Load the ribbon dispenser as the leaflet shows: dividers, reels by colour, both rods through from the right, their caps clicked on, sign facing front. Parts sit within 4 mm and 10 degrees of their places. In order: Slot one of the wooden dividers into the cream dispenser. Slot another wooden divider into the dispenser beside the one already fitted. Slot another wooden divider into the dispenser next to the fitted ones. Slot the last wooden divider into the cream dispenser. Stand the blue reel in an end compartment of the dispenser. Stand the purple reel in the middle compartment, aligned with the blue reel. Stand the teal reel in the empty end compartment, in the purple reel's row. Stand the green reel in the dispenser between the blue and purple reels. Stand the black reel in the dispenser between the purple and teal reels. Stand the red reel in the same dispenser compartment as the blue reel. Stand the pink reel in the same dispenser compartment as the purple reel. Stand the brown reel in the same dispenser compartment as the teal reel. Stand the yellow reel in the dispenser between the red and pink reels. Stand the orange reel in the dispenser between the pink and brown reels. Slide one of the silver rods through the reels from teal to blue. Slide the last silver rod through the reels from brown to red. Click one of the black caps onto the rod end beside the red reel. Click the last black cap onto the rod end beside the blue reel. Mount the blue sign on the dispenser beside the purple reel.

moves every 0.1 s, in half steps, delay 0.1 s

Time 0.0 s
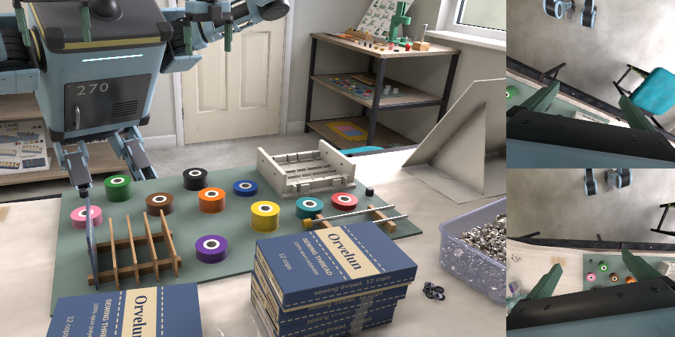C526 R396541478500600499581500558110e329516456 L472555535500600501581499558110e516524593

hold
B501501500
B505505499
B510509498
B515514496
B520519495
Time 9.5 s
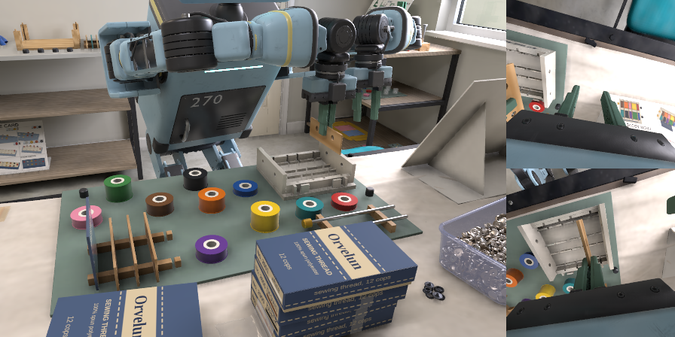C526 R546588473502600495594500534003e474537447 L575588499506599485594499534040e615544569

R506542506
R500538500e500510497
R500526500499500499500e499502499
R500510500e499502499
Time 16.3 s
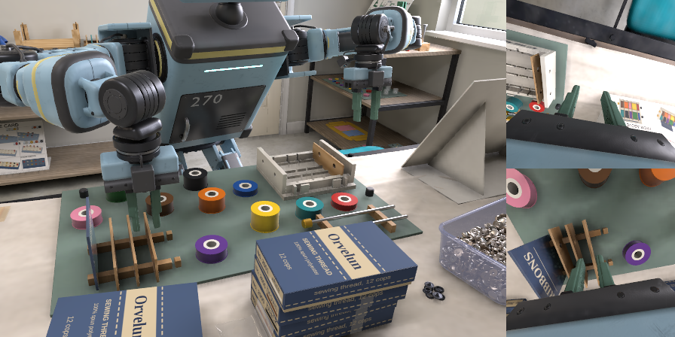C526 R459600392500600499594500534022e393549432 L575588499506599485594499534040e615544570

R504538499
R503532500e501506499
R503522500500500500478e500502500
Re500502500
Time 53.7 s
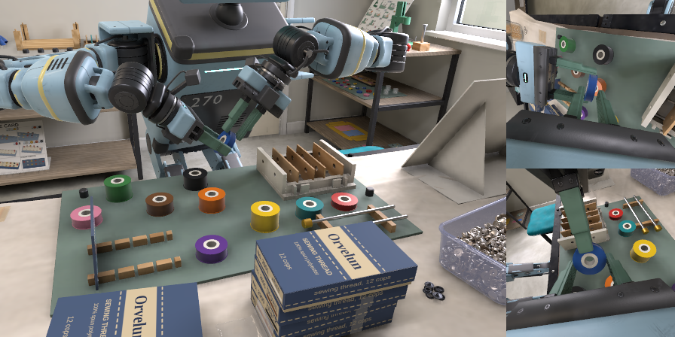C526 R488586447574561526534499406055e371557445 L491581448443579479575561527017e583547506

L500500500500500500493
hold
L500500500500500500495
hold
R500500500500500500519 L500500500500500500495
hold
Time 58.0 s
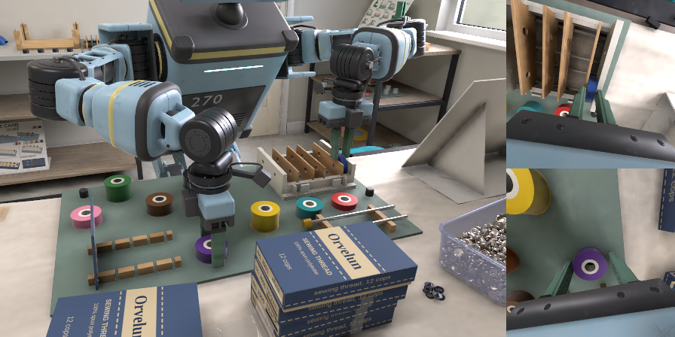C526 R486614394501600500534500406060e416553427 L554601468500600501594499534019e602542528

R500500500500500500493
hold
R500500500500500500493
hold
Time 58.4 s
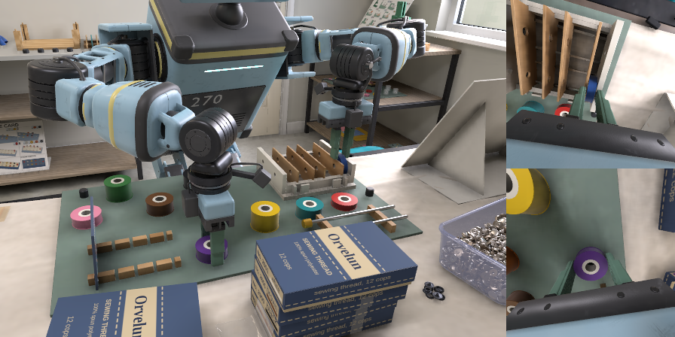C526 R486614394501600500534500406055e416553427 L554601468500600501594499534019e602542528

hold
hold
R500486500e499486501 L500486500500500500516
R500470500 L497474500
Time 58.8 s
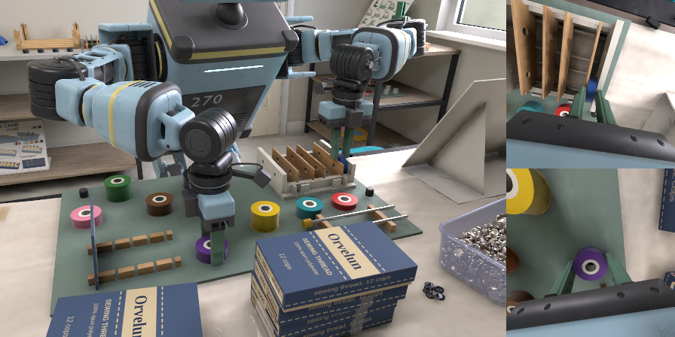C526 R486614394501600500534500406055e416553427 L554601468500600501594499534019e602542528

R501452507500500497500 L484468496499500504500
R501446516501500493500 L465470490497500511500
R503454534507500484500 L438470483493500518500e487492484
R503470554510500476500 L415472475492500525500e480494475
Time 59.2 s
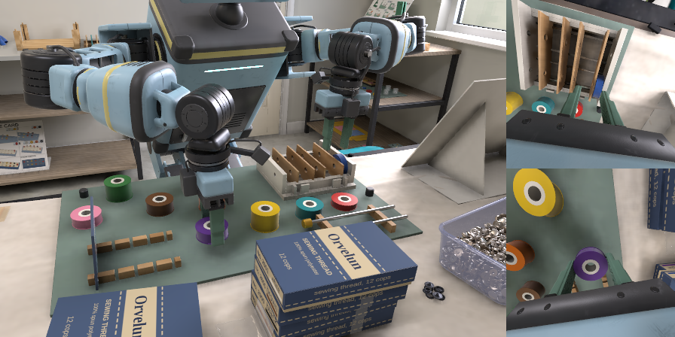C526 R486603398507600502534500406055e412548428 L546593466493600498594508534035e600539526

R503476568511500469500 L400470471490500530500
R504474578514500463500 L395470469489498531500
R506472582515500462500 L395470469489500531500
R506474582515500462500 L395470469489500531500
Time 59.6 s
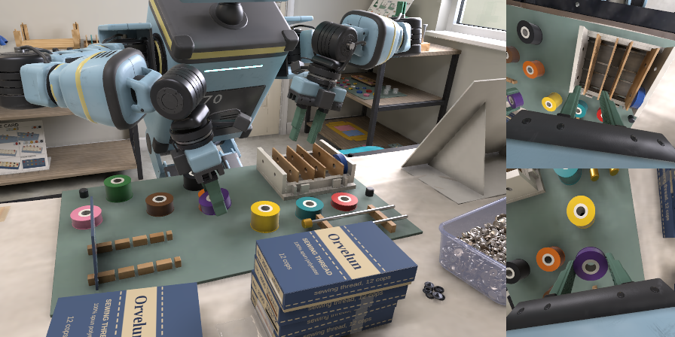C526 R487598412528595510534500406055e400549430 L527587460474596491590528534035e596540520

R506474582514498463500 L395470469487500533500e473514468
R506474582513498462500e434514530 L397468471487500533500e472512469
R506474582514500460500e436512533 L405470473490500530500e469512469
R506474582515500462500 L416476476492500525500
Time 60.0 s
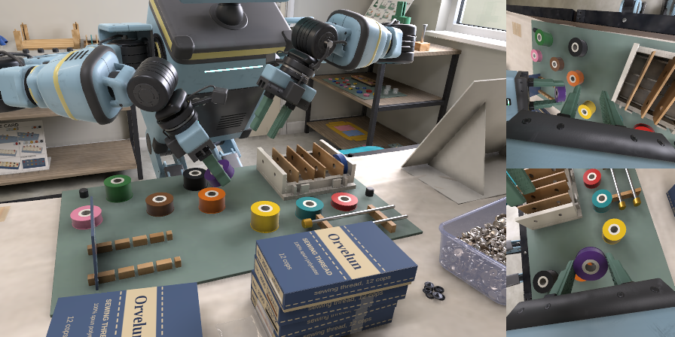C526 R488592429553583519535499406055e386553435 L505581453453586483581550530035e590543513

R506476576513500465500 L442484482493500518500
R504478569511500469500 L467492490496500510500
R503482551510500476500 L487496496497500506500
R503490531507500484500
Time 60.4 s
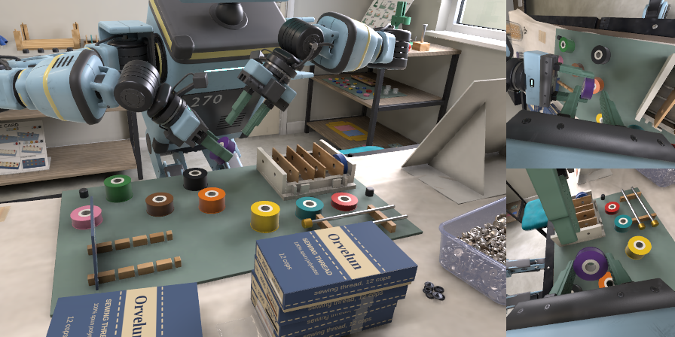C526 R488587445571566525534499406055e374556442 L494578450443580480575560528035e585545508

R503496514
R501498504500498497500
hold
hold
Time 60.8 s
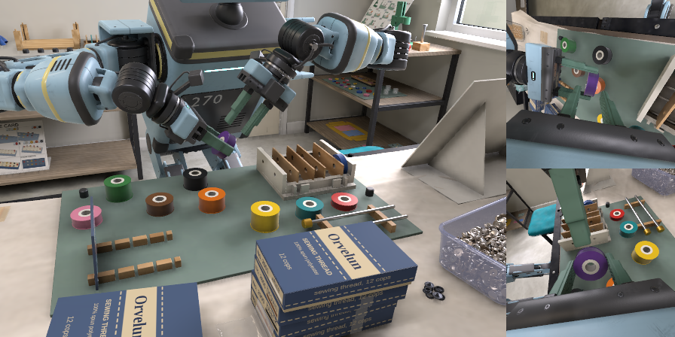C526 R489586448574561527535499406055e372557444 L493578450443579480574561528035e585546508

L494508497
L489516494
L486522494
L487520496
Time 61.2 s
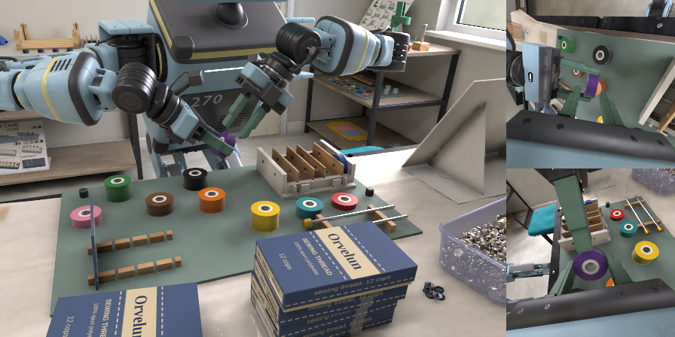C526 R489586448574561527535500406055e372557444 L491581449443579480574561527035e584547507

L492512497
hold
L500500500
L500500500499500501493
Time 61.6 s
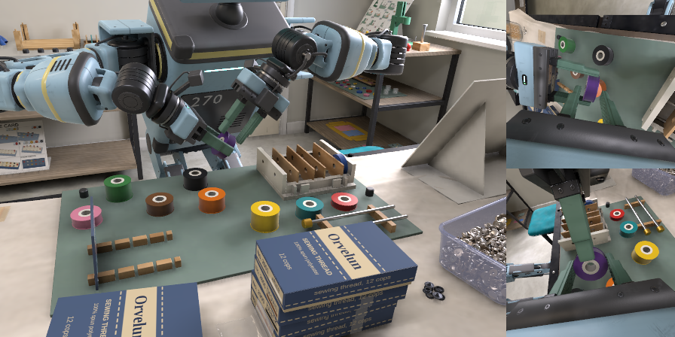C526 R489586448574561527535500406055e372557444 L490582448443579480574561528035e583548506

hold
L500500500500500500493
hold
L500500500500500500493
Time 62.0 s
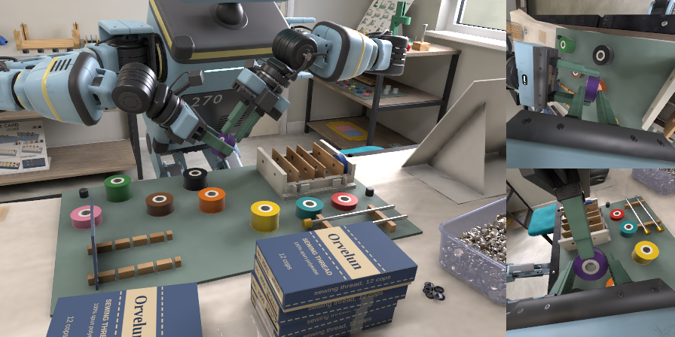C526 R489586448574561527535500406055e372557444 L490582448442579479574561527022e583548506

hold
R500500500500500500519
hold
L500500500500500500493
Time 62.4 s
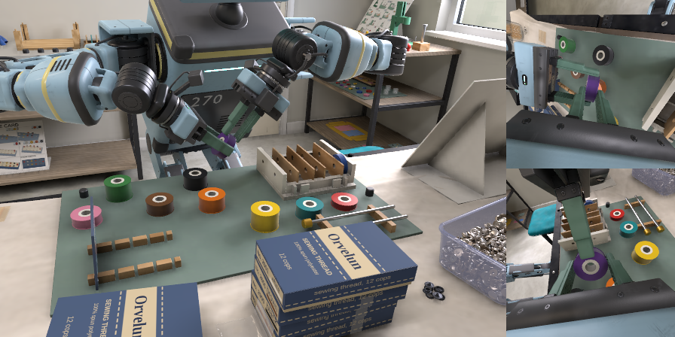C526 R489586448574561527535500406070e372557444 L490582448442579479574561527019e583548506

L500500500500500500504
R499500499 L503500500
R490494496 L511500503501500496500
R484486493 L524500507504500490500
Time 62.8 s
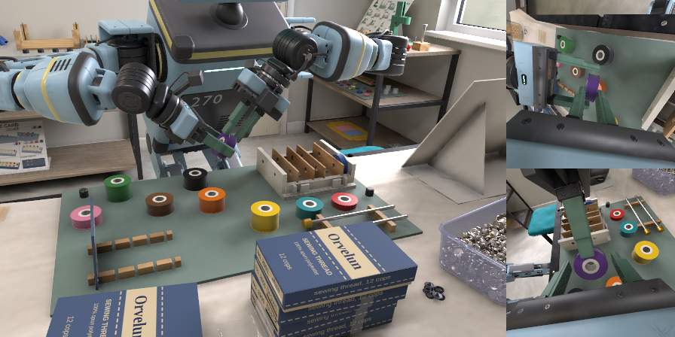C526 R488586448574561527535500406074e371557444 L491582449443580480575560527019e583548506

R484486490497496503500 L547502513507500482500e509470511
R490494484493490507500 L569504518510500473500
R497500477487484510500 L584506524511500466500
R503502472483478514500 L591508525513500465500
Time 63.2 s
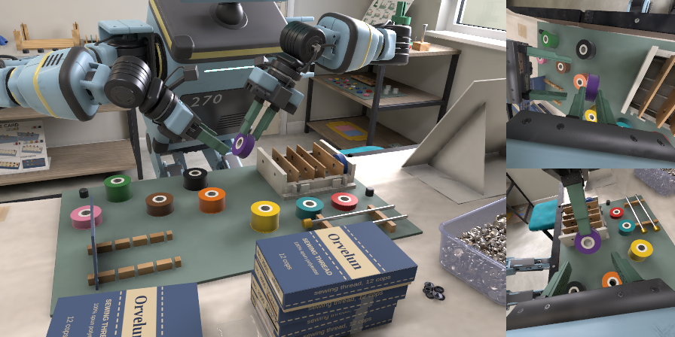C526 R486584444569566529541496409074e372556444 L505583453459590485584544531019e586541510

R503504469480474517500 L593506525513500465500
R504506467480474517500 L593506525514500463500e509462520
R504508467480474517500 L591506525514500463500e507466518
R503508466479472518500 L589506524513500465500e506470517
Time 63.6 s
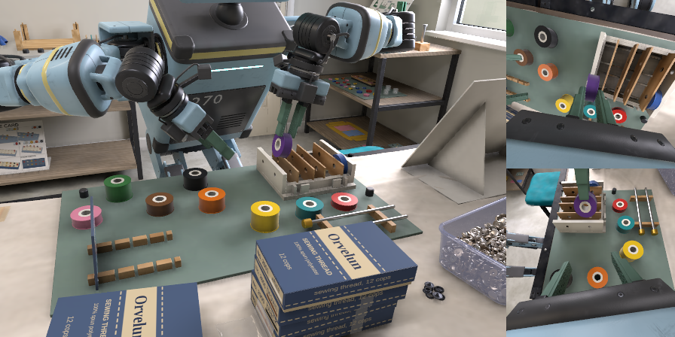C526 R486585437555578530559490420074e382554437 L525584458484599494592517534019e589535515

R503506466479472518500e547482476 L574506520510500470500
R504506467480474517500e547480479 L554506514507500479500
R504506467480474517500e547478481 L530514507504500487500
R503506466479472518500e548480483 L511520503503500494500
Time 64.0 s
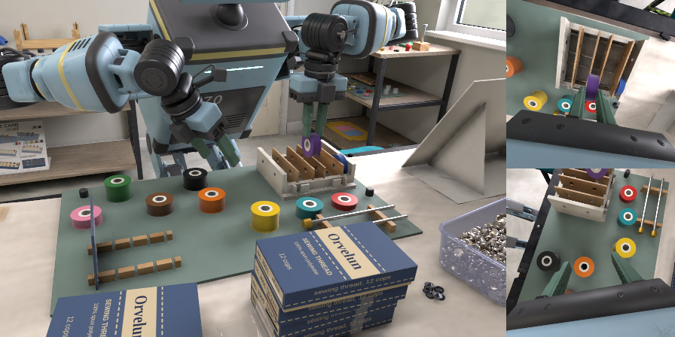C526 R487587430538589527576487436074e392550432 L537586462500600500594500535019e590532517

R503506466479472518500e547486484 L501516501
R503508466479474518500
R503506466479474516500 L500500500
R504504467479472516500
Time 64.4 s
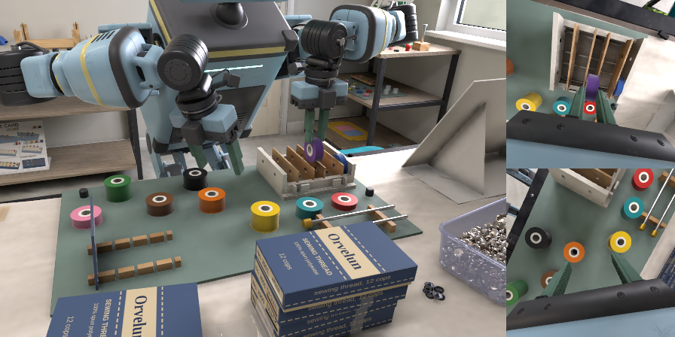C526 R488588422521596518588489455074e402548430 L537588462501600501594499534019e590532517

R503506469479472518500
R504506467479474518500
R503506469482476516500
R503506472483478514500
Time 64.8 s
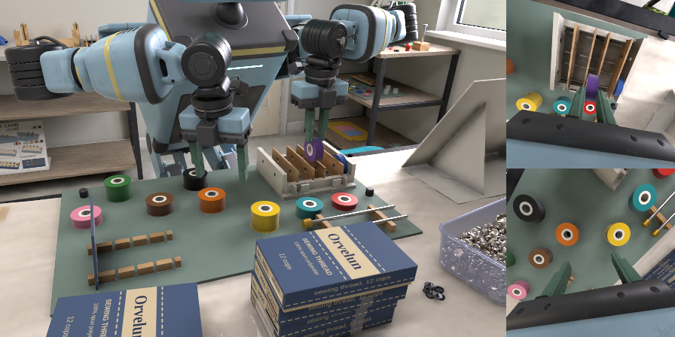C526 R489589415506600506597496475074e411545428 L537588462501600501594499534019e590532517

R501504479487484510500
R501502487492490506500
hold
hold
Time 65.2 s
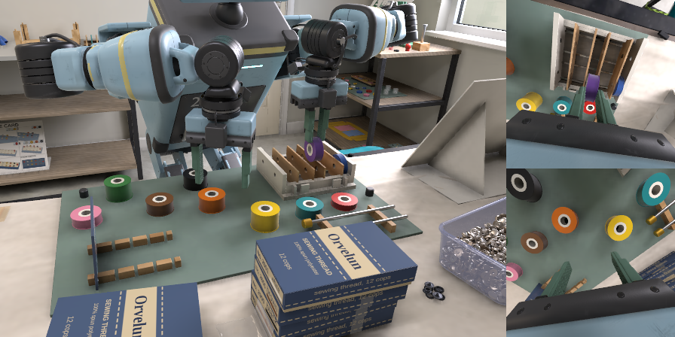C526 R489590412501600500599499483074e414544428 L537588462501600501594499534019e590532517

hold
L500502500
L500506500
L500516500
L500528500
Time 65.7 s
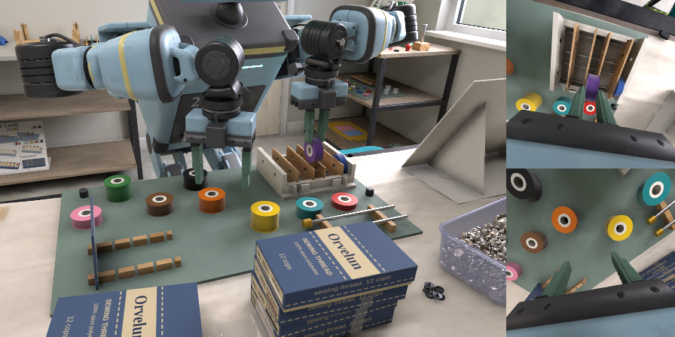C526 R489590412501600500599499483074e414544428 L537590462501600501594499534019e590533516

L501542501
L501550501
L500540500
L500528500500500500510
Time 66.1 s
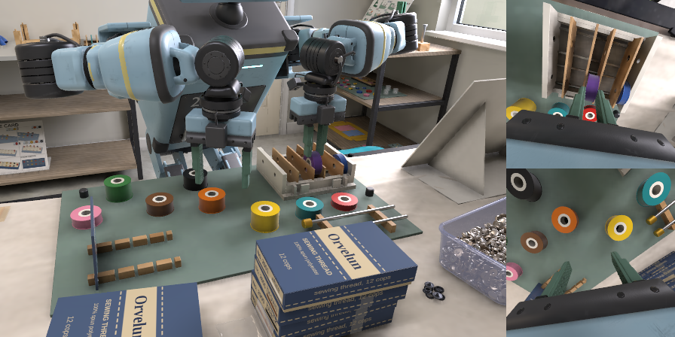C526 R489590412501600500599499483074e414544428 L537598462501600501594499534019e591537516

L500514500500500500506
hold
hold
R501500501 L499498501500500500515
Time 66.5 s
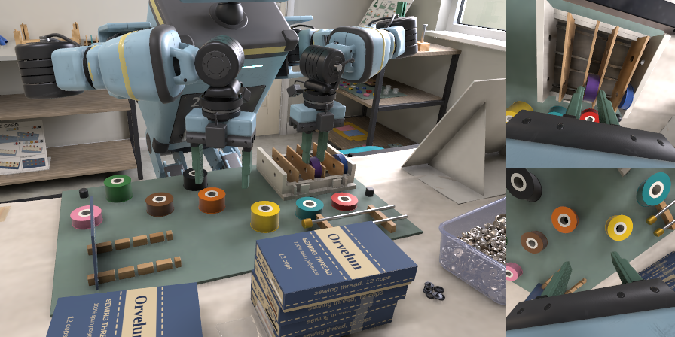C526 R489590412501600500599499483074e414544428 L537601462501600501594499535025e592539515

R511502503 L499488501
R525506508 L499476501
R548514517 L500470506499500504500
R568520525e562498497 L500472517496500510500
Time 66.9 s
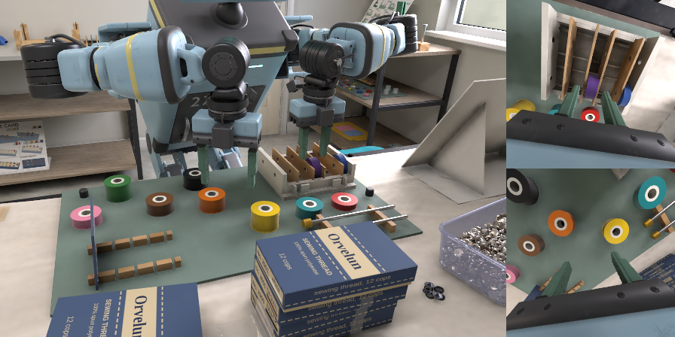C526 R495591414501600500599499483074e419545427 L537597463500600501594500535040e592538516

R585524531499500501500 L497474534493500518500
R593522534 L494478548492500525500e548502559
R596526536 L492478557490500530500e555510572
R595526535 L490476561489500531500
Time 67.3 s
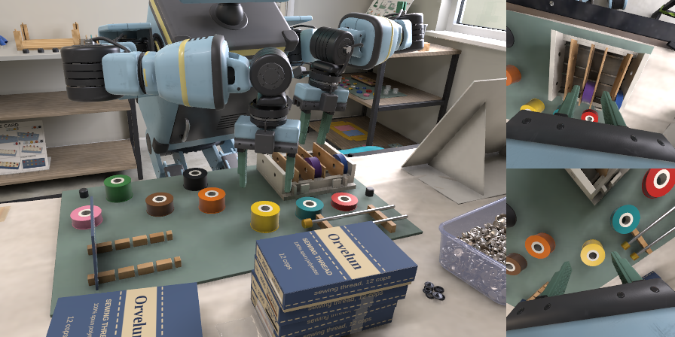C526 R514596422500600499599500483074e437546428 L536591472483598494592518534040e601538528

R588524531 L492478559489500531500
R575520527 L493482552492500528500
R552514518 L493488538494500520500
R530508510 L494492523496500513500
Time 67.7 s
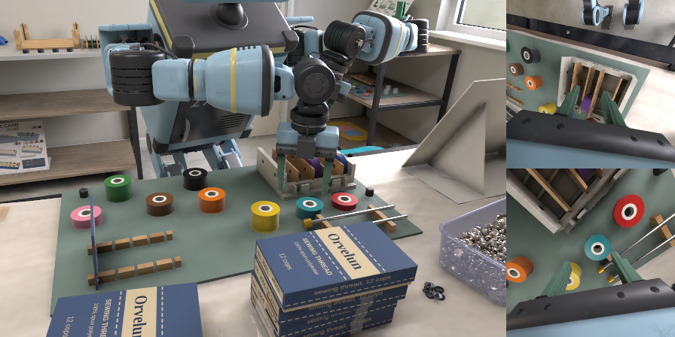C526 R530601427500600499599500483074e453548433 L534588483464592487587538532040e610543543

R511504503 L496496510499500507500
hold
hold
R500510500
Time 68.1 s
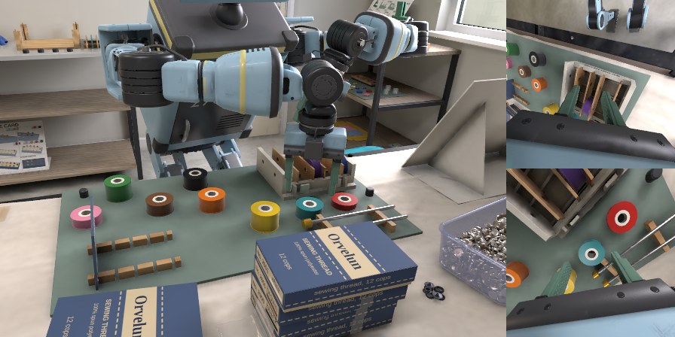C526 R531601428500600499599500483074e454548433 L533587484461591486585541532040e611544545

R501524501
R503542500
R504552499
R501546499
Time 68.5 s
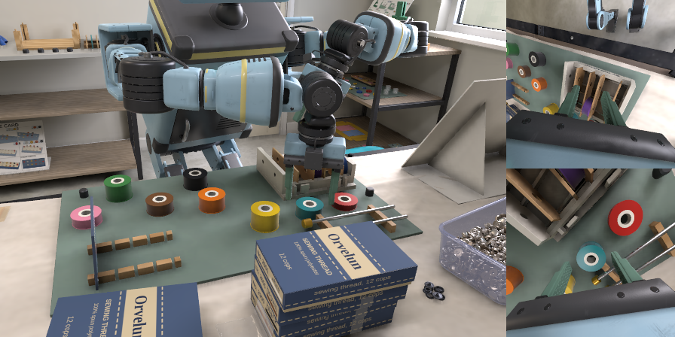C526 R532608428500600499599500483074e455551433 L533587484461591486585541532040e611544545

R500530500500500500493
R500514500
R501506499500500500493
hold
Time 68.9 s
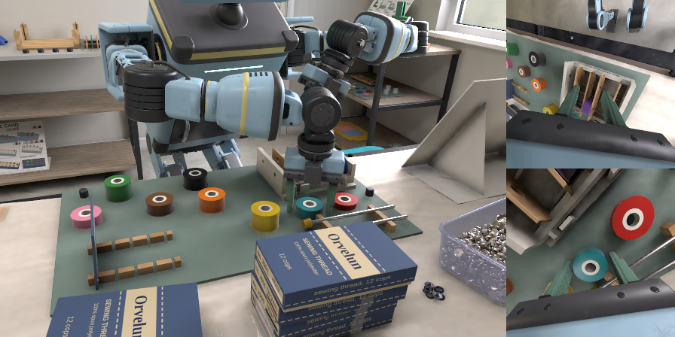C526 R532613428500600499599500483061e455555433 L533587484461591486585541532040e611544545

R500500500500500500493
hold
R500500500500500500493
hold
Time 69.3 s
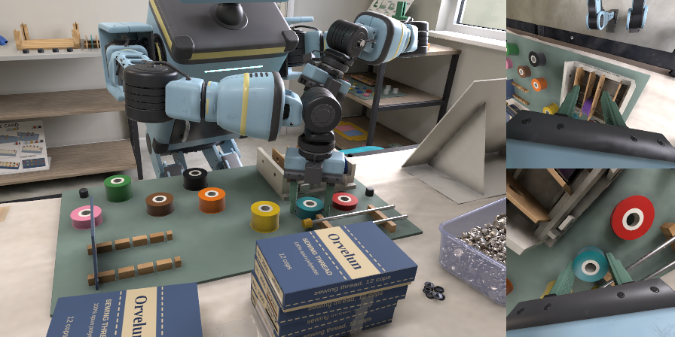C526 R532614428500600499599500483055e455555433 L534587484461591486585541532040e611544545

hold
R500484500
R500470500
R496454501501502499500
R490450504504506496500
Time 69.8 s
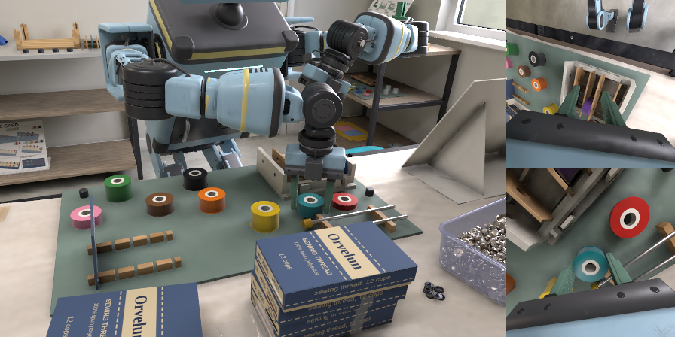C526 R532609428500600499599500483055e455552433 L534587484461591486585541532040e611544545

R482458510510512493500e467478490
R472476514514520489500
R463484517518524484500 L500500500
R458484520523526483500
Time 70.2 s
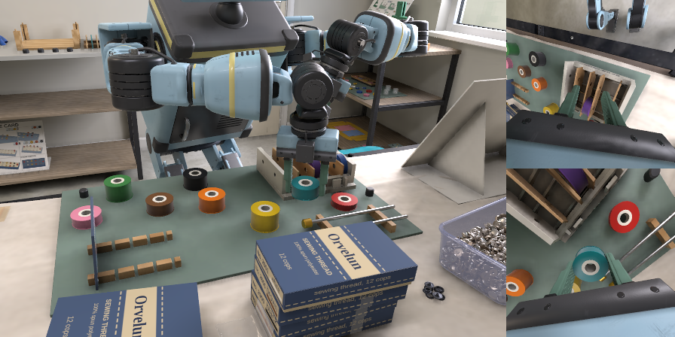C526 R528602430506600505596496474055e448549431 L534587484461591486585541532040e611544545

R455482520523528483500
R456482521521528482500 L499498499
R458482520521528482500 L487496490499500501500
R458484520523528483500 L473494476499500504500
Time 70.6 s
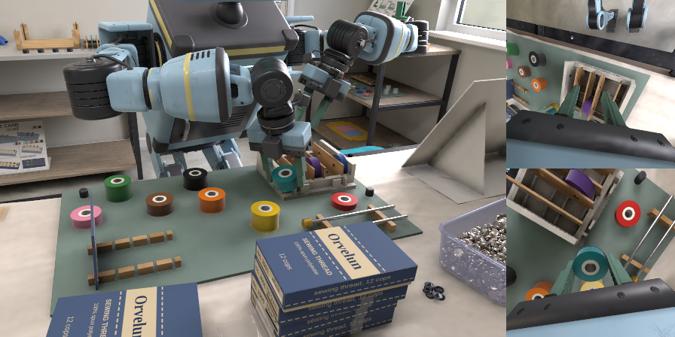C526 R519598434522596518588489454055e430553427 L533587484461591486585541532040e611544545

R458484520523528483500 L452490458499500507500
R456484521521528482500 L432486444497500511500e467490431
R455482520521528482500 L419482434496500513500
R455482520521528482500e414510519 L415480430496500513500
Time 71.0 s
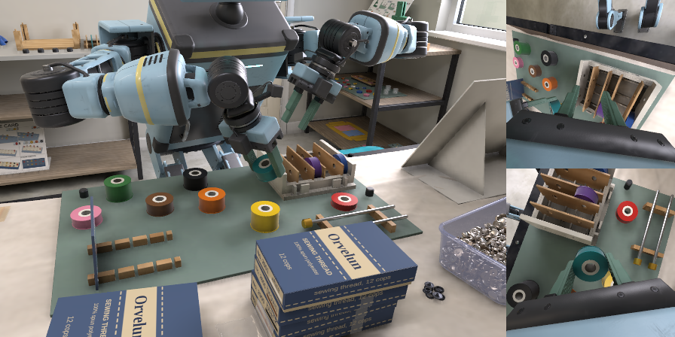C526 R508594439541587527572487432055e407558428 L522584474455588485583547531040e603543530

R458482520521526482500 L414478425494500514500
R456482521521526482500 L415480427494500514500
R456484521523528483500 L421482432494500511500
R458482520523528483500 L429484441494498511500e448502448
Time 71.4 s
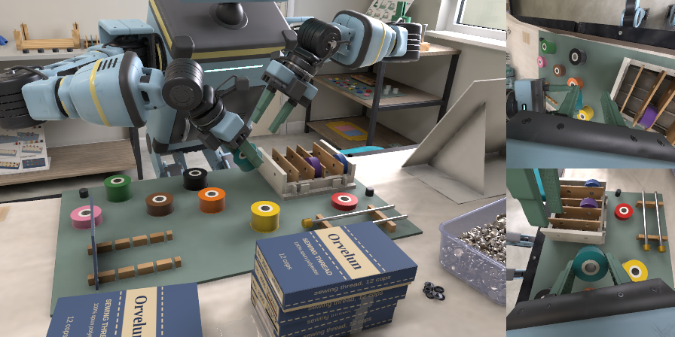C526 R499590443558576530555491417055e388560434 L503580458447583482578556529040e591543514

R460484520520526483500 L449488458494498509500e463500466
R465486518518522484500 L470492473497500506500e479500482
R473488513513516487500 L487496487
R483492509507510493500
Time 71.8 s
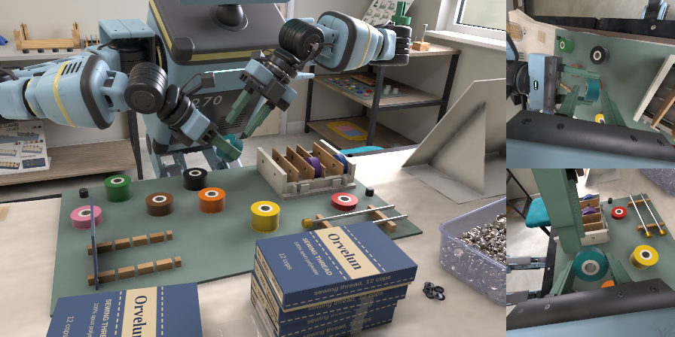C526 R490587447572563528538498407055e374561442 L494578450443580480575560528040e585543508

R493498504
hold
R500502500500500500500
R500500500
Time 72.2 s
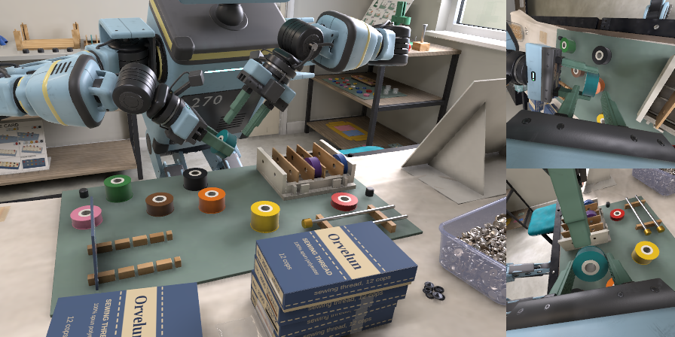C526 R489586448574561527535499406055e372561444 L494578450443580480575560528040e585543508

L499500499
L494506497
L490514496499498499500
L486520494
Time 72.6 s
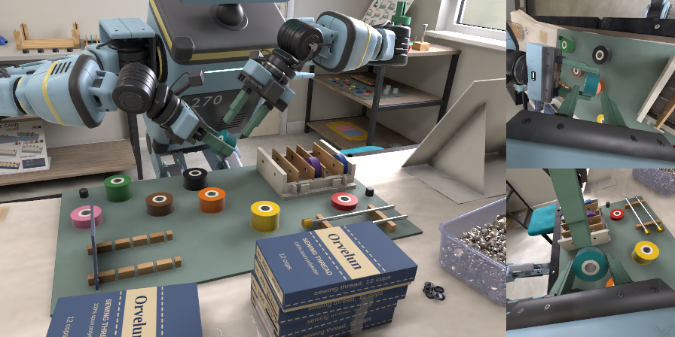C526 R489586448574561527535499406055e372561444 L493579449443580480575560528040e584544507

L486518494
L493510496499500501500
hold
hold
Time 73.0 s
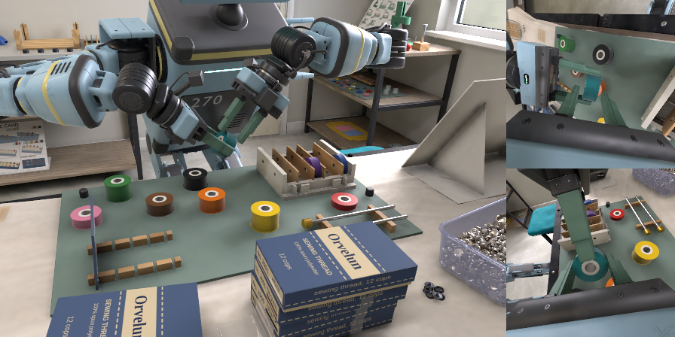C526 R489586448574561527535499406055e372561444 L491582448443579479574561528040e583545506

L499500501500500500493
hold
L500500500500500500493
hold
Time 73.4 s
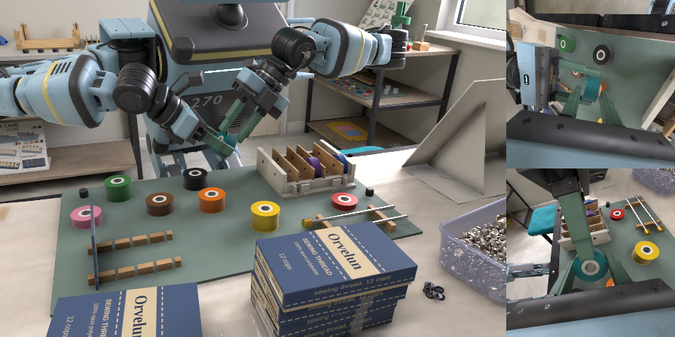C526 R489586448574561527535499406055e372561444 L490582448443579478574561528028e583545506

L500500500500500500493
L500500500
L500500500500500500493
hold
R500500500500500500519
